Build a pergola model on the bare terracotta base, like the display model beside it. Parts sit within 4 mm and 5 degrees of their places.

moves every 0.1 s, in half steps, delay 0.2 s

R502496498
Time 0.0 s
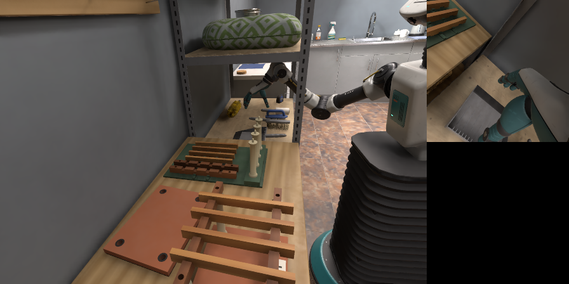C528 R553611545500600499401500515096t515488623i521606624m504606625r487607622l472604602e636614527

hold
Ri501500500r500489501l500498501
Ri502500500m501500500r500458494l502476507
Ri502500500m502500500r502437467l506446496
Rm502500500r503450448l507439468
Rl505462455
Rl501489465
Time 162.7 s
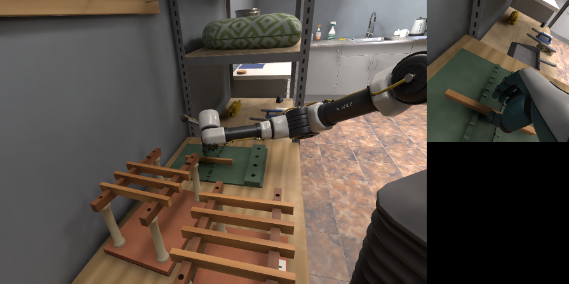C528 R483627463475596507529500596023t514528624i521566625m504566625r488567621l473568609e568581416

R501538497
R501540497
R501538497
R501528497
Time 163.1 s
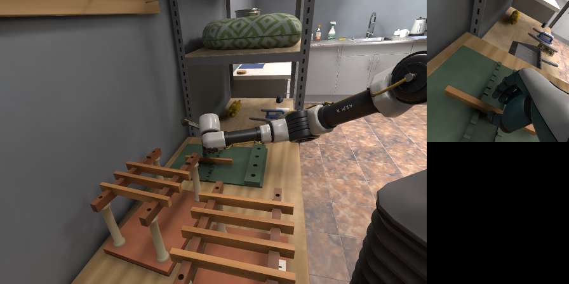C528 R483631463475597508528500596023t514528624i521566625m504566625r488567621l473568609e567583413

R503514498
hold
hold
Rt501504500i500496500m500496500r500496500l500495500
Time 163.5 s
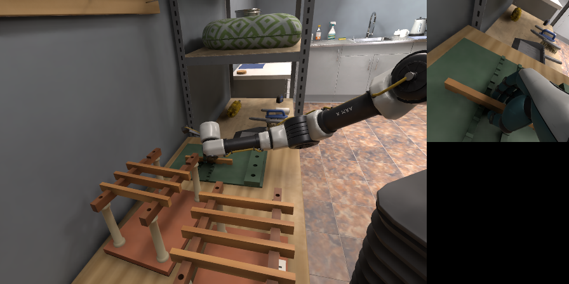C528 R483638463475597508528500596023t514528624i521566625m504566625r488567621l473568609e566586410

hold
Ri500496500m500495500r500496500l500495500
Rt500503500i500495500m500495500r500496500l500495500
Rm500495500r500496500l500495500
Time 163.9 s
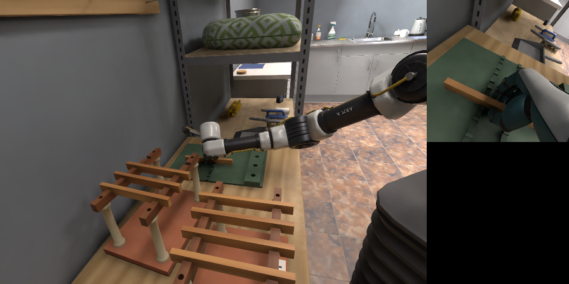C528 R483638463475597508528500596017t515531624i521563625m504563625r488564621l473565609e566586410

Rt500503500i500495500m500495500r500496500l500495500
Rt500501500i500495500m500495500r500496500l500495500
Rt500499500i500495500m500501500r500496500l500495500
Rt500504499i500499499m500499499r500494500
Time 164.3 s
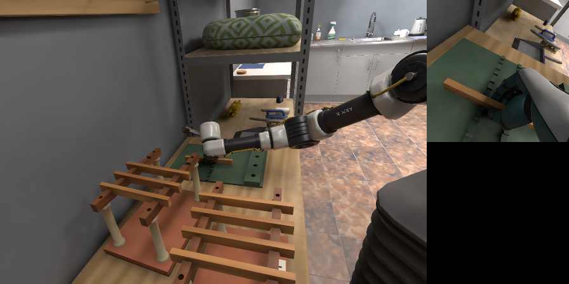C528 R483638463475597508528500596010t515533624i521558625m504558626r488559621l473559609e566586410

Rt501509497i500498498l500499500
Rt501511497m500497499r500499500l500499500
Ri499496499r500499499
Rt500508498r500498499
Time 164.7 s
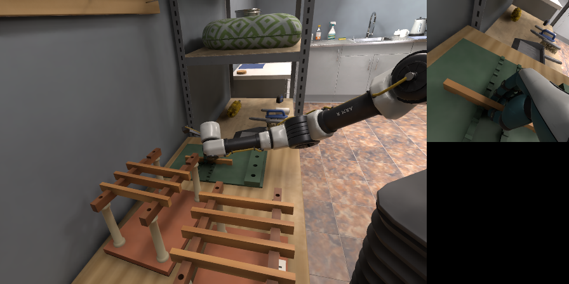C528 R483638464475597508528500596009t515532624i521557625m504557625r488555622l472555610e566586410

Rr500498499
hold
Rl501499499
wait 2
R502498499
Rr500499500l500501500
